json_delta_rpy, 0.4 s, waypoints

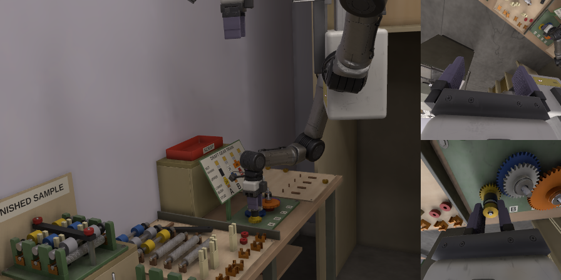R 351 -43 75, -1 0 -100, -33 -94 0, 27. L 326 462 729, 0 0 -100, 0 -100 0, 94. Base. Camera 173 1678 756, 18 -95 -23, -98 -17 -7

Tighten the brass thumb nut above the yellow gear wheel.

{"right": {"position": {"x": 4.4, "y": -1.3, "z": -0.1}, "rotation": {"roll": -0.2, "pitch": -0.1, "yaw": -46.0}, "grip": 0.00}, "left": {"position": {"x": 0.9, "y": -0.3, "z": 0.4}}}
